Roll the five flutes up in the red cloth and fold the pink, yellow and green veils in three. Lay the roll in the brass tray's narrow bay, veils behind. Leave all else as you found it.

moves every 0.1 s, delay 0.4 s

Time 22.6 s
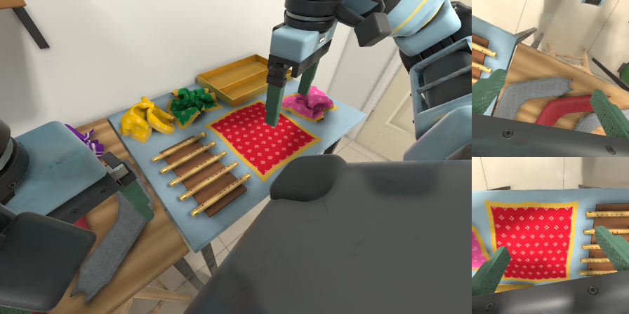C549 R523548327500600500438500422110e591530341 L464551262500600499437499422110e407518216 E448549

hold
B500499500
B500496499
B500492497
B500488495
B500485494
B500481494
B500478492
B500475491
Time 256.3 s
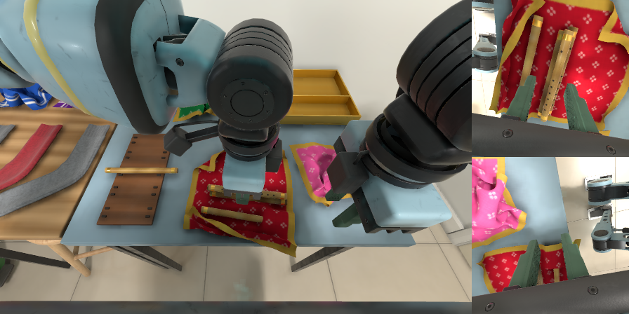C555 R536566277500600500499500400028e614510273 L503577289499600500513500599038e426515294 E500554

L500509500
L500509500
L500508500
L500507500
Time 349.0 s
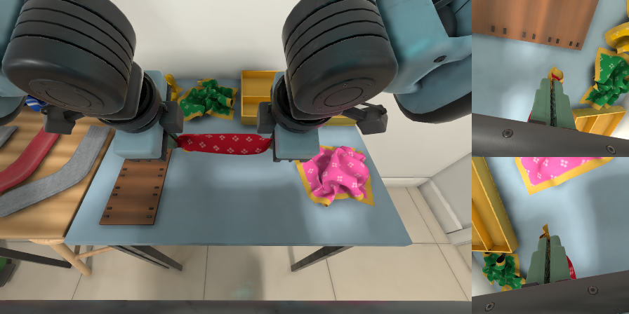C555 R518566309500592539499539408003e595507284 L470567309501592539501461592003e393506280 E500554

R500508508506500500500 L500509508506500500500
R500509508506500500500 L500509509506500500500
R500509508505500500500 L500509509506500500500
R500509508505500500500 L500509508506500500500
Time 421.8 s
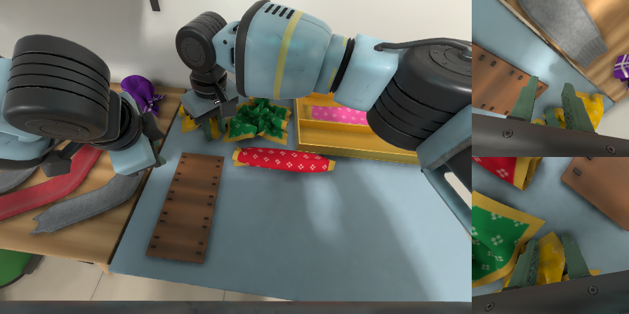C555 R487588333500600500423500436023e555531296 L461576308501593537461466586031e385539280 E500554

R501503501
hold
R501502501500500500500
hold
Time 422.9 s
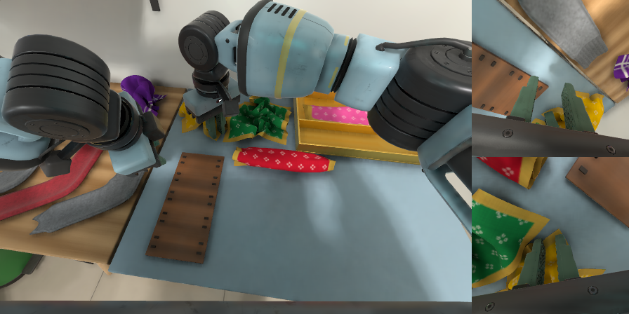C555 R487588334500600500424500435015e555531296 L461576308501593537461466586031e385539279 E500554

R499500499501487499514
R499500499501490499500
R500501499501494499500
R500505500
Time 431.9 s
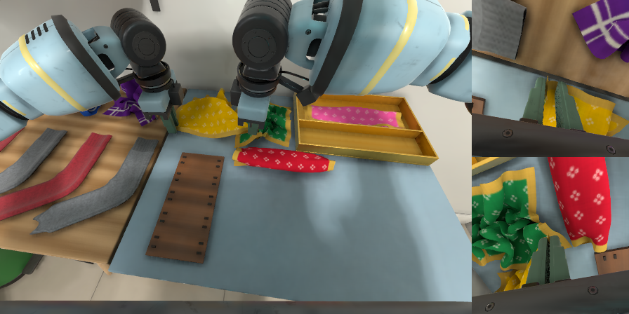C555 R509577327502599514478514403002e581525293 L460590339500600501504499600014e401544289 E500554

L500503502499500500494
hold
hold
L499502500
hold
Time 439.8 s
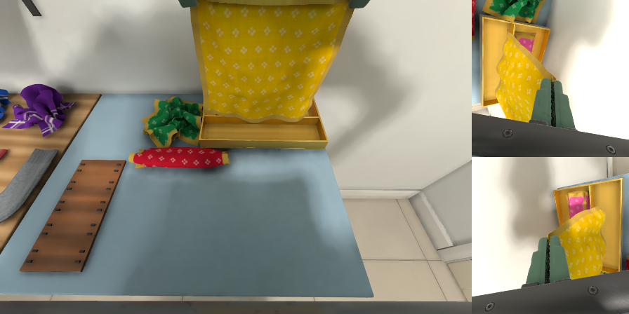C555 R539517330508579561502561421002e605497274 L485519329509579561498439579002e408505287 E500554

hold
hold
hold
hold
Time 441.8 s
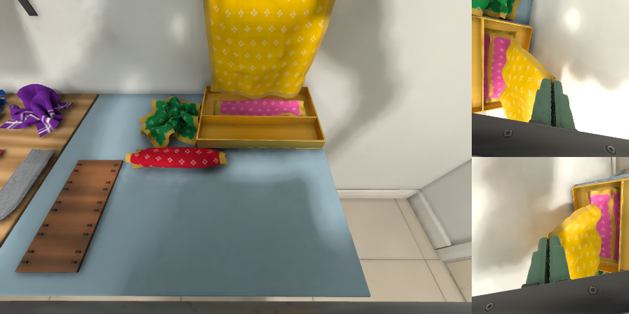C555 R542519356503583555500555417002e599501280 L487521355503584555500445584002e422506291 E500554

R501500508 L501502508
hold
hold
R500500499
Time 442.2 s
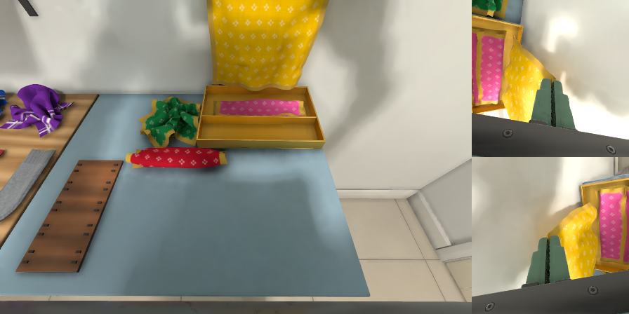C555 R543521364501585553499553415002e594503283 L488522363501585553501447585002e430505292 E500554

hold
hold
hold
hold
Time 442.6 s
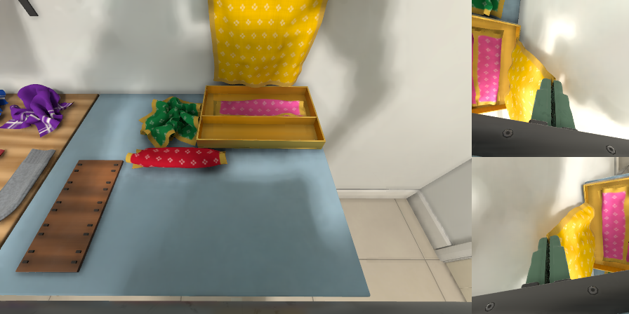C555 R543521365501585553499553415002e593503284 L488522364501585553501447585002e430505292 E500554

R500504502 L501504501
R501509504 L501509503500499501500
R501513506 L501513506
R501514507 L502514508
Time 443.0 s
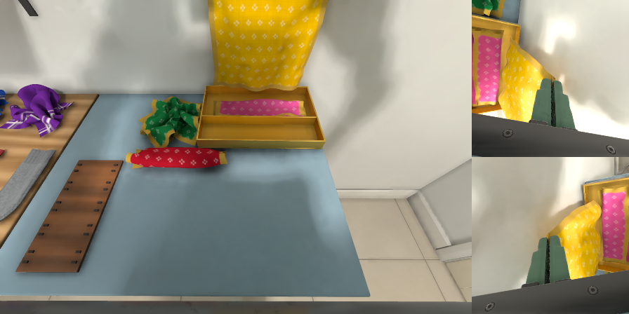C555 R543521365501585553499553415002e593503284 L488522364501585553501447585002e430505292 E500554

R501514508501500500500 L502514508501500500500
R501513509 L501513509
R501512510502500500500 L500511510502500500500
R500510510 L500510510
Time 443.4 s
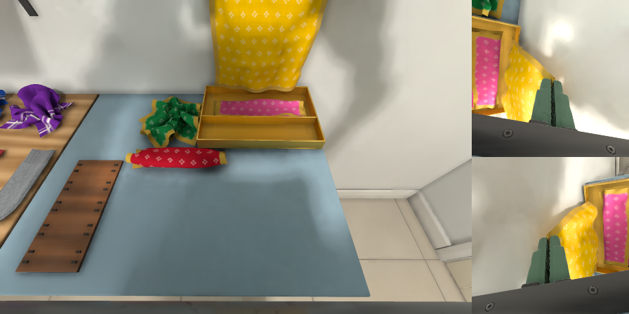C555 R543525367501585553499553415002e593504284 L488526366500585553500447585002e431507292 E500554

R500510503e503503499 L500510503501500500500
R499510495e507501497 L500510495
R500507489 L499507490
R500505486499500500500 L499504487498500500500
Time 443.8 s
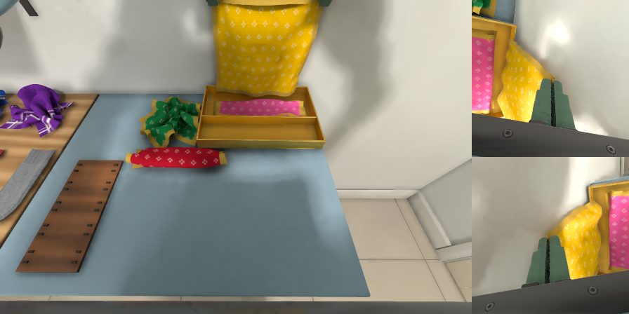C555 R544531371501584555499555416002e593508286 L489532370500583555501445583002e432511294 E500554

R501504485497500501500 L500504485497500500500
R500504485 L501504485497500500500
R500504485497500500500 L500504485497500500500
R500505486 L499504486
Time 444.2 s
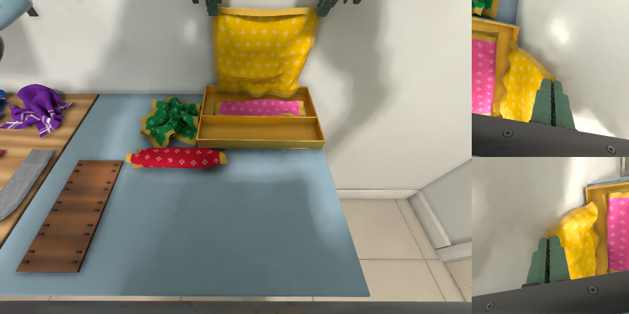C555 R544534369501583555499555417002e596509285 L489535367500583556501444583002e430512294 E500554

R500505486497500500500 L499505487498500500500
R500505486497500500500 L500506486497500500500
R500505485497500500500 L501506485497500500500e495500500
R500506485497500500500 L500506485497500500500e494499500
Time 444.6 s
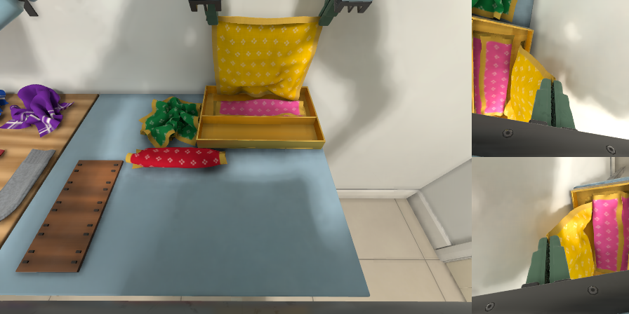C555 R544535362500585552499552415002e599510283 L489537361500585552501448585002e427513294 E500554

R500506486497500500500 L500505486497500500500e495499499
R500505488 L500505489
R500503493 L500503494499500500500
R500501498499500500500
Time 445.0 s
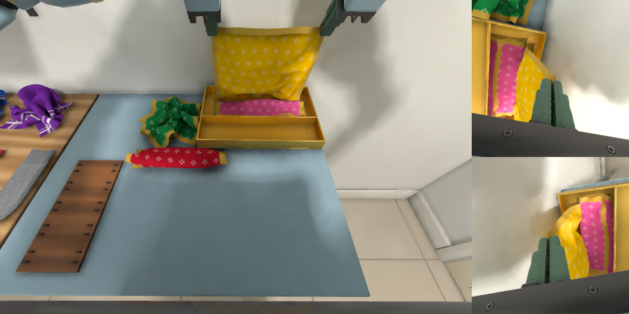C555 R544538355500587549499549413002e603510282 L489540354500587549500451587002e423514294 E500554

L500500500499500500500
hold
hold
hold
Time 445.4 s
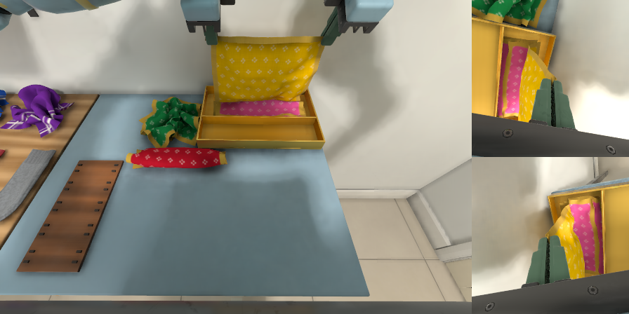C555 R544540352500588547499547412002e604511281 L489541351500588547500453588002e422515294 E500554

hold
hold
hold
R500505498 L500504498
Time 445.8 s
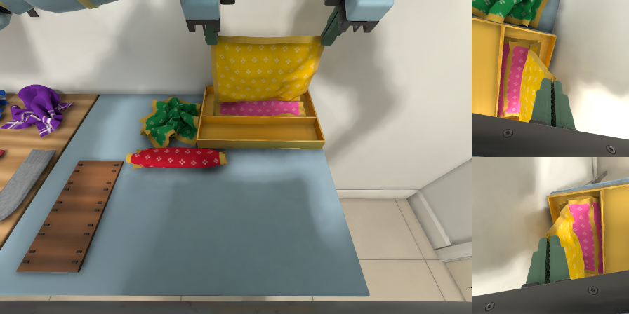C555 R543540352500589547499547411002e604511281 L489541351500589546500454589002e422515294 E500554

R500509496499500500500 L500509496499500500500
R500513496498500500500 L499513495
R500515496498500500500 L500515495498501500500
R500516497 L500515496
R500514498499500500500e502501499 L500514497499500500500
R500512500e501502500 L500512500
R500510503501500500500e499504502 L500511503501500500500
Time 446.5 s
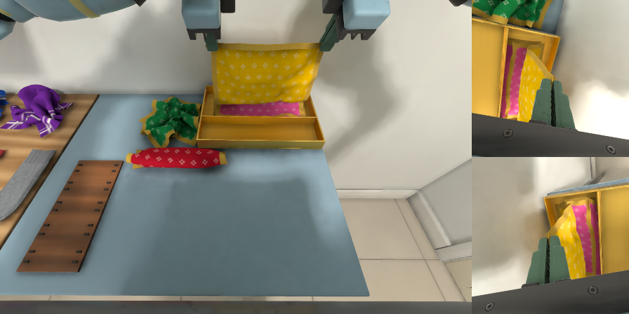C555 R543543351500589545499545411002e605512281 L489544349500589546501454589002e421516294 E500554

R500511506502500500500 L500510507502500500500
R500510509502500500500 L500510509502500500500
R500509511503500500500 L500509511503500500500
R500509513504500500500 L500509513504500500500
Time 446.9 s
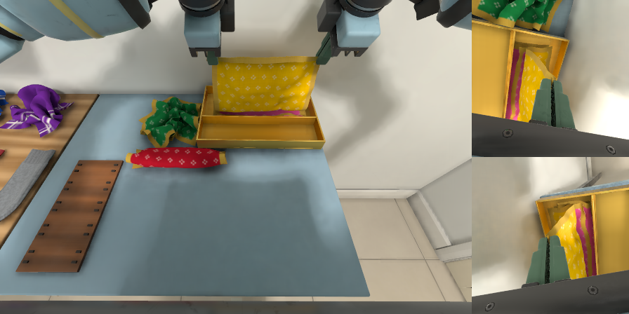C555 R543549350500590544499544410002e606514281 L489550348500590544501456590002e420520294 E500554

R500509513504500500500 L500509514504500500500
R500509513504500500500 L500509514503500500500
R500509513503500500500 L500509513503500500500
R500509512503500500500 L500509512504500500500
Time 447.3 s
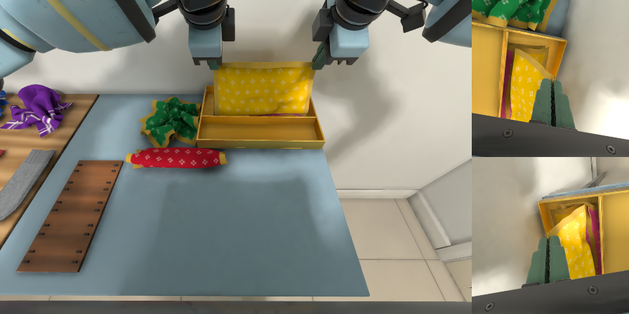C555 R544553354500588547499547412002e605517282 L489555352500588547501453588002e420522295 E500554

R500510512503500500500 L500509511504500500500
R500510512503500500500 L500510511503500500500
R500510512504500500500 L500511512503500500500
R500511512504500500500 L500511513503500500500
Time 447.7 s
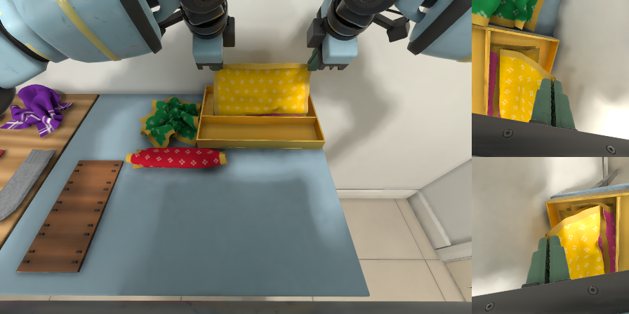C555 R543557359501586552499552414002e604519283 L489559358500586552501448586002e421525295 E500554

R500511512503500500500 L500511513504500500500
R500511512503500500500 L500511512504500500500
R500510511503500500500e497503502 L499510511503500500500
R500509510503500500500 L500508510503500500500
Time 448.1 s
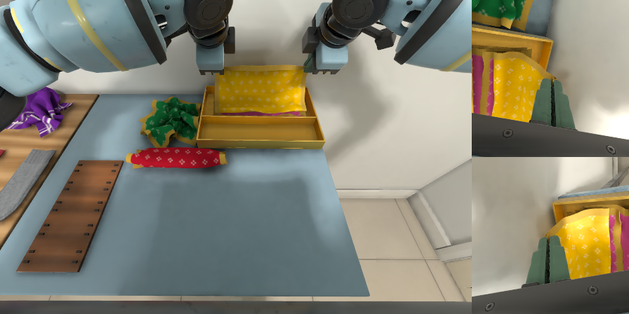C555 R544562365501583556499556417002e603522284 L489563363500583556501444583002e421528295 E500554

R500506508503500500500 L500506508
R500505506 L500506506501500500500e501500500
R500503504 L500503504501500500500
hold
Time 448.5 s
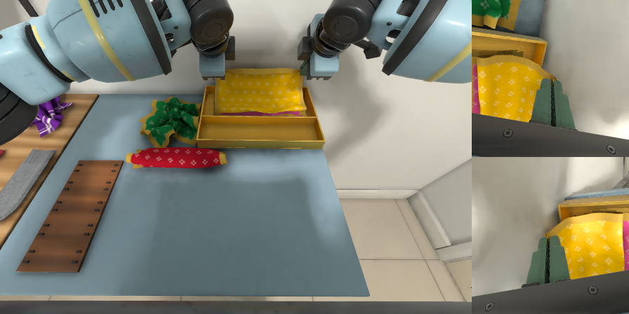C555 R544567370501580560499560420002e602525285 L489568368500580560501440580002e422531296 E500554

hold
hold
R500505499499500500500 L500505499499500499500
R500509497498500500500 L501510498497500499500
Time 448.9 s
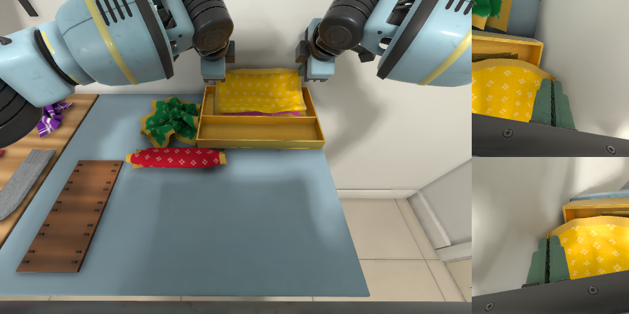C555 R544569373501579562499562421002e601526286 L489570371500579562501438579002e423531296 E500554

R500510496496500500500 L501512496495500499500
R500509494494500500500 L501510494494500500500
R499508492493500500500 L500508492493500500500
R500508491492500500500 L500508491492500500500
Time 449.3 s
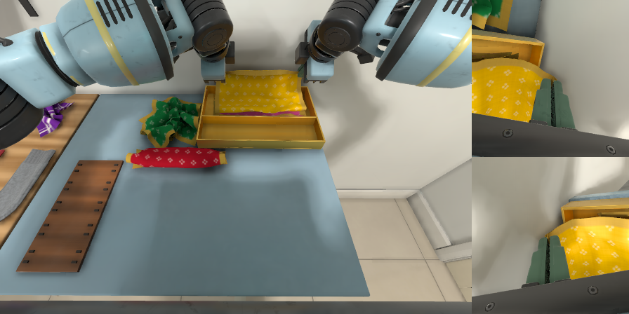C555 R544570372501579561499561421002e601527286 L489571371501579561501439579002e423532296 E500554

R500508490491500500500 L499508490491500500500
R500508490491500500500 L500508490491500500500
R500508490491500500500 L500508490491500500500
R500509489491500500500 L500509489491500500500
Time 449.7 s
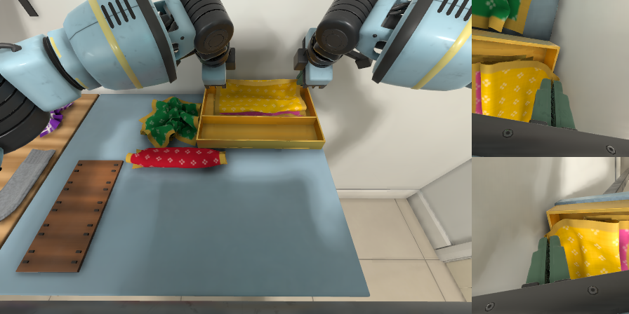C555 R544574369501585552499552415002e600528286 L489576367501586552500448586002e424533296 E500554

R500509489490500500500 L500509489490500500500
R500509490490500500500 L500509489490500500500
R500507491492500500500 L500507491492500501500
R500505493494500500500 L500505493494500500500
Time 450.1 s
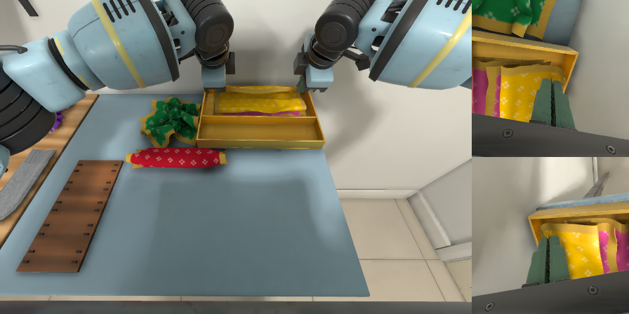C555 R543578364500592540499540408002e599529287 L489579363501592540500460592002e425535296 E500554

R500502496 L500503496
R500501499 L500501499499500500500
L500500500
hold
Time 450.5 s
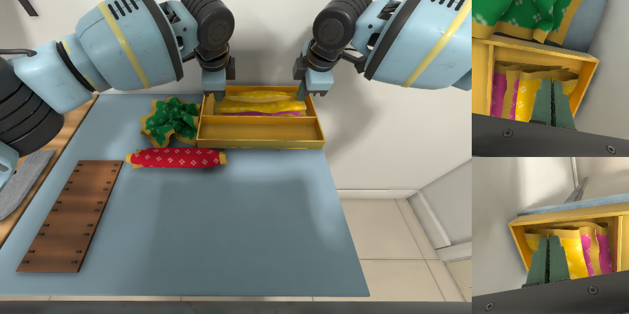C555 R543581361500595530499530405002e597529288 L489582359500596529501471596002e427536296 E500554

R500500500499500500500 L500500500499500500500
R501501498495500500500 L499501497495500500500
R501501496490500500500e490496504 L499502493491500500500
R501502495487500500500 L499503493488500500500
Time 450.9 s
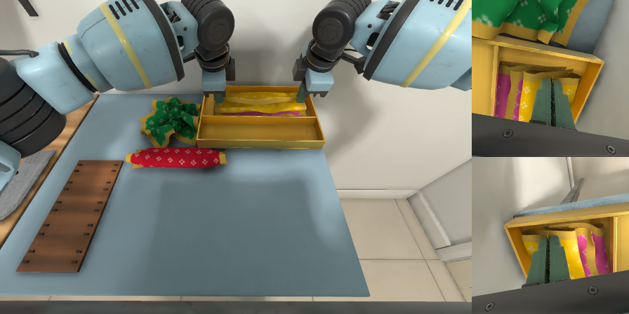C555 R543581360500596528499528404002e597530288 L489583358500596527501473596002e428536296 E500554

R501502496486500500500 L500503494486501500500
R501503498486500500500 L500503496486501500500
R501502500489500500500 L500503499489500500500
R500501500494500499500 L500502500494500501500
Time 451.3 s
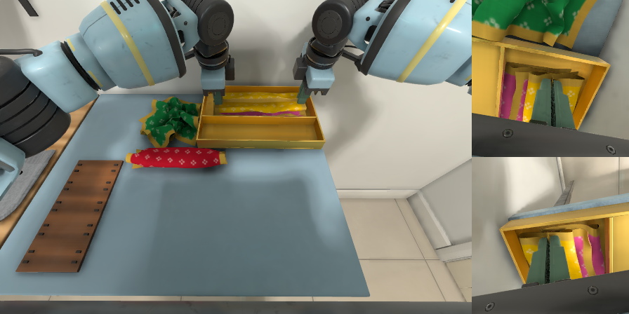C555 R544582359500598518499518402002e595529289 L489583357500598519501481598002e429536297 E500554

hold
R500499500 L500499500
R501498500500500500524 L499499500500500500524
R500497500 L500498500
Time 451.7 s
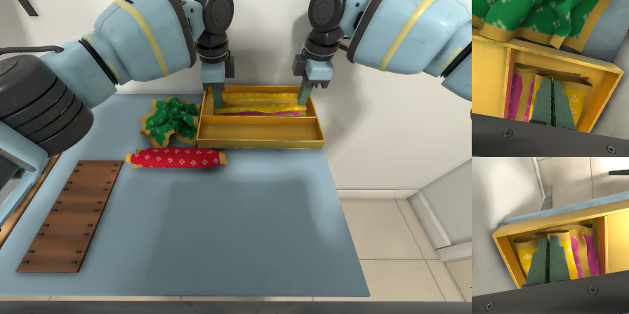C555 R544583358499600500499500400002e587530292 L488584355500600500501500600002e437536297 E500554

R500496500501500500500 L500496500501500500500
R500493499502500500500 L500492499502500500500
R500490499503500500500 L499490499503500500500e490493499
R500489499503500500500 L499489499503500500500
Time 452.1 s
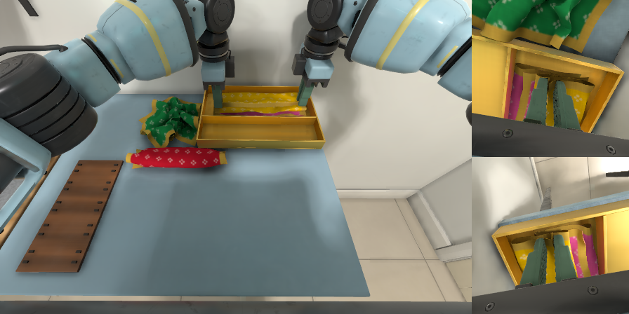C555 R544582358500600500499500400025e586529292 L488584355500600500501500600024e439535297 E500554

R500491499503500500500 L499491499503500500500
R500495499 L500494500
L500498500
hold
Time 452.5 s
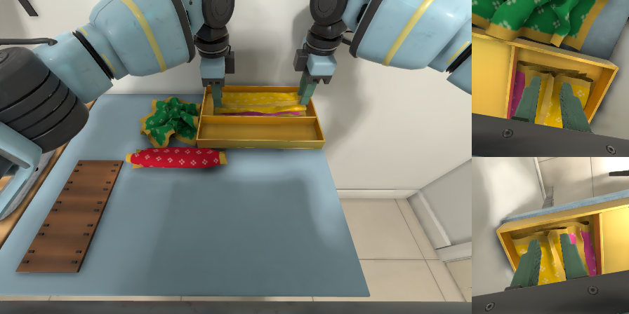C555 R544579358500600503499503400026e587528292 L488581355500600503501497600026e437534297 E500554

hold
R500502498499499500500 L500502497499499499500
R500504496497499500500 L500504495497499499500
R500506494496500500500 L500506493496500500500
R499507494497500501500 L501507493497500500500
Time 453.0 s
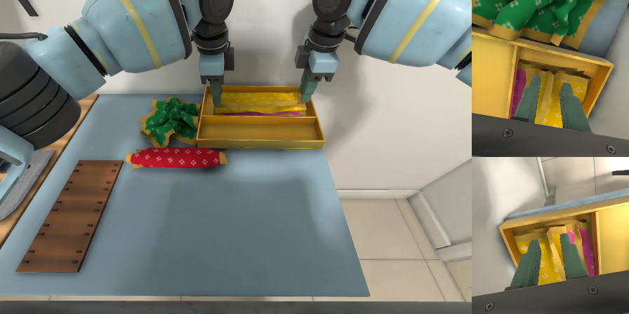C555 R544577357500600505499505400026e589527291 L488579355500600505501495600026e435532297 E500554

R500508496 L501508495498500500500
R500508497499500500500 L500508497
R500509498 L500509498
R500509499 L499509499
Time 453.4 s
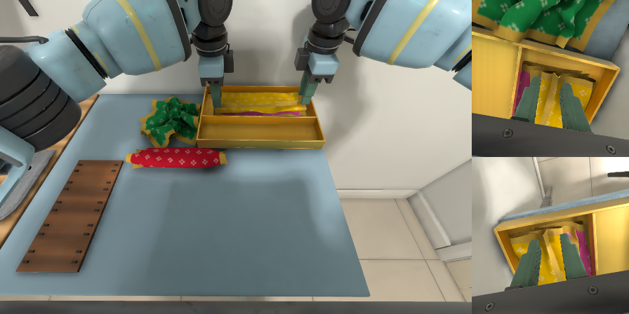C555 R544578356500600502500502400026e589528291 L488580353500600502501498600026e434533297 E500554

R500509499 L500509499
R500508499 L500508499
R500505499 L500506499
L500502500
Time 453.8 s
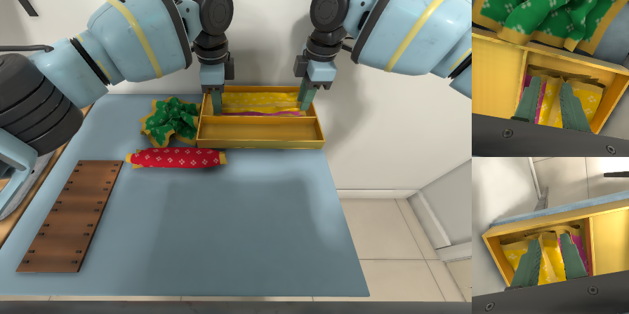C555 R544582354500600500500500400026e589530291 L488584351500600500501500600026e434536297 E500554

R500500500
hold
R500499500 L500498500
R500491500e500492500 L500491500
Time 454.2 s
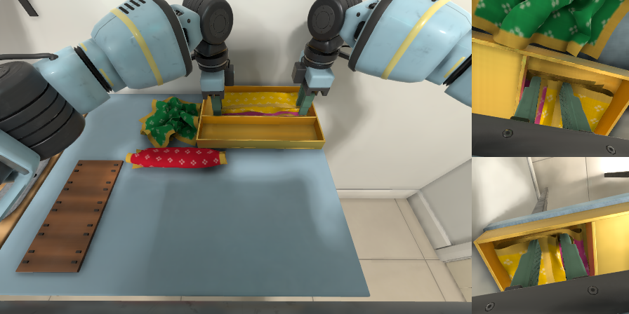C555 R544585354500600500500500400026e590531291 L488587351500600500500500600026e433538297 E500554

R500483500 L500482499
R499478497502500500500 L499477497501500500500
R497477494503500500500 L497476495503500500500
R495477490504501500500 L495477493505500500500e484486499
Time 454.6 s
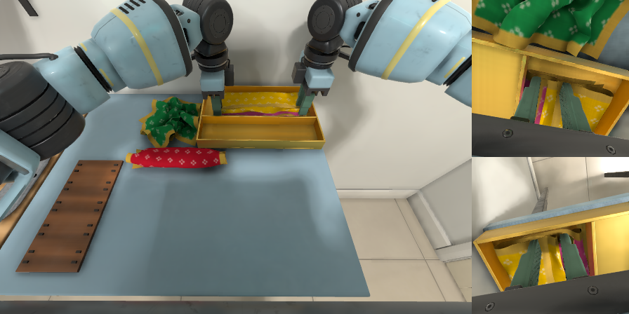C555 R544585354500600500500500400026e590531291 L488586351500600500501500600026e433537297 E500554

R492479488505501500500 L494478492505500500500
R493483488505500500500 L494481492505500500500
R494487490505500500500 L495487493504500501500
R497493495 L497493497
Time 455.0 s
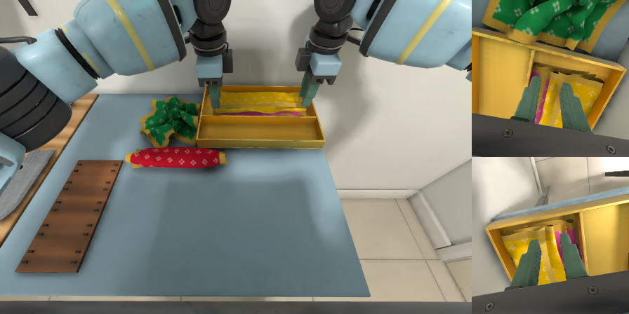C555 R543575352500600503500503400026e591526290 L487577349501600503500497600026e431533297 E500554

R499498498 L499497499
R500500500
hold
hold
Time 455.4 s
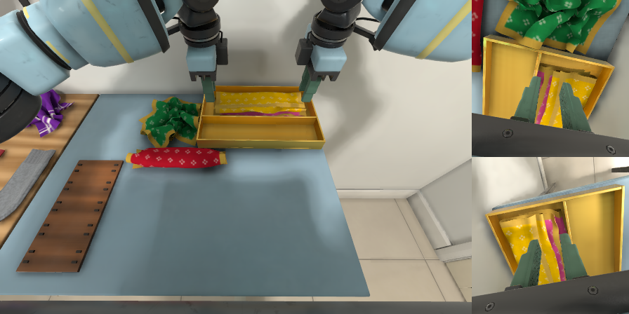C555 R540568348500599511499511401026e596523288 L485570347500599510501490599026e424529296 E500554

R497500498 L497500498500497499500
R494499497499500500500 L494500496500493499500
R491499495 L491501494499489499500
R491499494499500500500 L490501493499487499500
R490499494499500500500 L489500492499486498500
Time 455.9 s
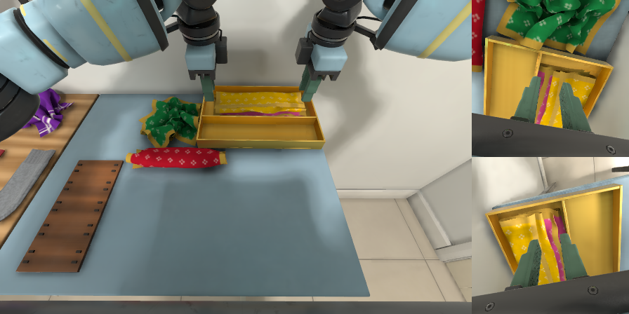C555 R540568347500599511499511401026e596523288 L485569346500599510500490599026e424529296 E500554

R488498493498500500500 L488500491499485498500
R487498492e493494502 L486500490498483499500
R487499492499500500500e492495503 L486500490498483499500
R487499492499500500500 L487500490499483499500
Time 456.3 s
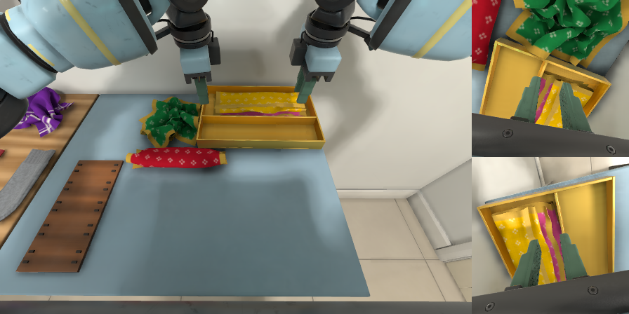C555 R536568345500600509499509400026e594522289 L480569343500600509481491598026e418530295 E500554

R486499492498500500500 L487501490499482499500
R486499493 L487500491498483499500e486500495
R487500494498500500500 L488500491498483499500e487499495
R488500493 L489500491499484499500
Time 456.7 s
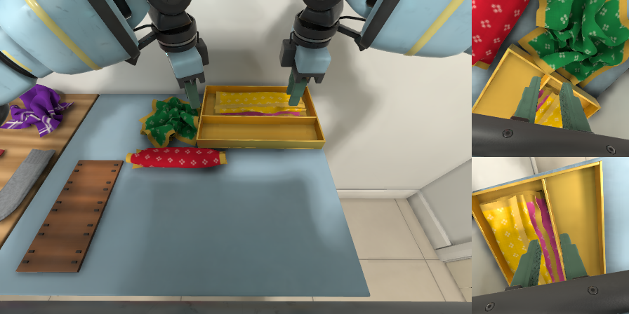C555 R531567342500600507499507400026e592521289 L475569339500600508459493591026e413531294 E500554

R488500493 L489501492499484499500
R487500493499500500500 L488502492498483499500
R486500493 L489503491498483499500e488496495
R486500493498500500500 L488504491499482499500e485491493
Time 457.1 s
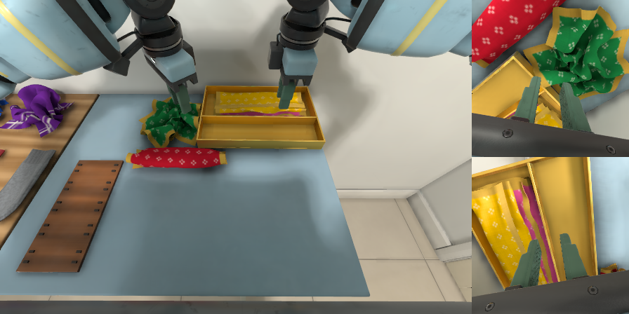C555 R525567339500600505499505400026e588521291 L470570335500600506437495577026e407532292 E500554

R486500493 L488503491499482500500e486494493
R486500493499500500500 L489504491498482500500e490500495
R487500494499500500500 L489505492498482499500e490503495
R487499494 L490505492499483499500
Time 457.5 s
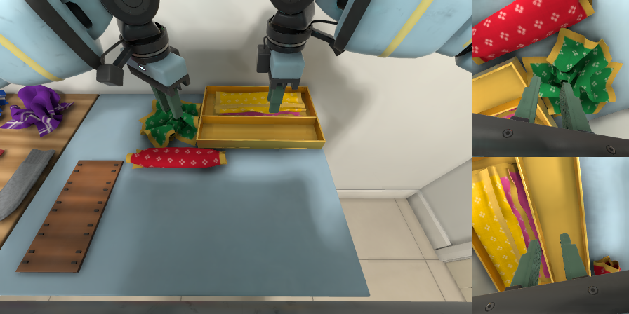C555 R519567336500600504499504400026e585521292 L465571332500600504419497559026e402532289 E500554

R488500494499500500500 L490504493499485499500
R489500495 L491504493499486500500
R490500496499500500505 L492504494499488500508
R492500496 L494503495499490500500
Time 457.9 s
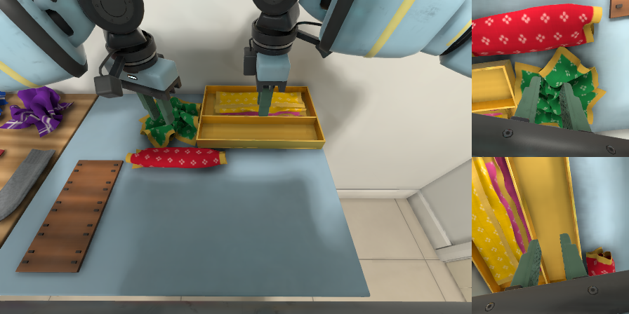C555 R513567333500600502499502400026e580520293 L460572328500600502406499535026e396531287 E500554

R494500497499500500500 L496502497499492500500
L498501498
L499501500500499500500
R500500500 L500500500
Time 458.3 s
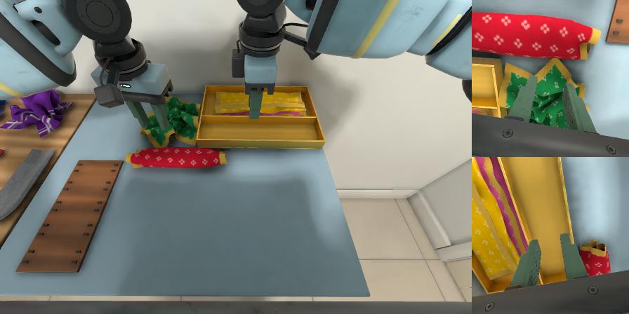C555 R508567331500600500499500400031e577520293 L456574325499600501401499516034e392533284 E500554

hold
hold
hold
R493501500 L497500500500503500500
R485501500500501501500 L494500499501507500500
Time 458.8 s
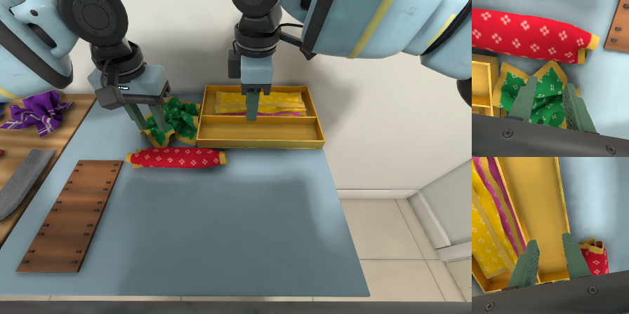C555 R507567330500600500499500400031e575521294 L455574324499600500401499510034e391533284 E500554

R479501499e482497502 L490500499501510500500
R476502499500502500500 L489499499501512500500
R474502500 L488499498502514500500
R473504500500502500500 L487500498502515500500
R473504499500503500500 L487500498502515501500
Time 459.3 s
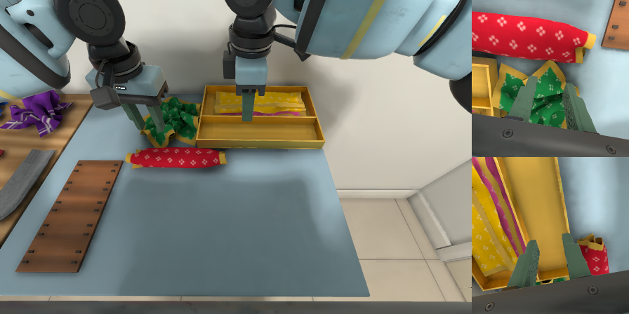C555 R504567330500600500498500400031e573521294 L454574324499600501401499515034e390533283 E500554

R474504499501503500500 L487500498502515501500
R477504499501502500500 L487500498501516501500e489497491
R479505499500502500500 L487500499501516501500
R479507499500502500500 L488500499502517501500
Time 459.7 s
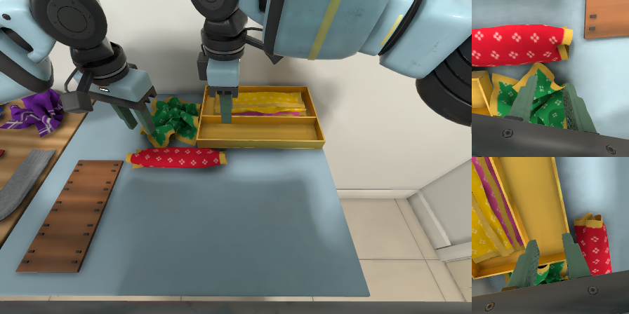C555 R493568330500600500496499400031e562521295 L449574324500600503406499535034e386534280 E500554

R480509499500502501500 L487501498502518501500
R481509499500502501500e482501497 L487501498501518501500
R483509499500502500500 L488500498501517501497
R486508499500502500500 L490500498501515501500
